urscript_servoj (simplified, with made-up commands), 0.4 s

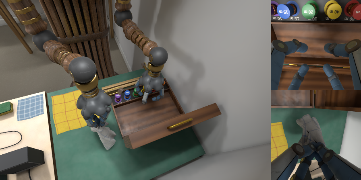R joints -34 9 12 111 -8 -102 63, 618 -41 266, 31 1 -95, 69 -69 21, 0, tips 0 -7 180, 8 3 183, -7 11 178, -14 1 179. L joints 0 -6 3 115 5 -99 -47, 527 244 166, 17 -7 -98, -69 70 -17, 60, tips 0 40 179, 40 0 178, 0 -39 178, -40 0 179. Torso joints 607. Camera 839 -25 922, -43 25 -87, 35 93 9
right: servoj([-0.5954, 0.1548, 0.2039, 1.9359, -0.1397, -1.7845, 1.0998])
right: rq_move(255)
right: set_thumb([0.000, -0.007, 0.180])
right: set_index([0.008, 0.003, 0.183])
right: set_middle([-0.007, 0.011, 0.178])
right: set_ring([-0.014, 0.001, 0.179])
left: servoj([0.0061, -0.1100, 0.0475, 1.9993, 0.0878, -1.7230, -0.8160])
left: rq_move(177)
left: set_thumb([0.000, 0.040, 0.179])
left: set_index([0.040, 0.000, 0.178])
left: set_middle([0.000, -0.039, 0.178])
left: set_ring([-0.040, 0.000, 0.179])
set_torso([0.607])

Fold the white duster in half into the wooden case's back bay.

right: servoj([-0.5051, 0.1240, 0.2628, 1.8429, -0.0566, -1.7131, 0.9544])
right: set_thumb([0.000, 0.031, 0.149])
right: set_index([-0.052, 0.000, 0.129])
right: set_middle([0.000, -0.036, 0.134])
right: set_ring([0.036, 0.000, 0.135])
left: servoj([-0.0584, -0.0936, -0.0350, 1.9878, 0.0758, -1.7287, -0.6795])
left: set_index([0.040, 0.000, 0.179])
left: set_middle([0.000, -0.040, 0.179])
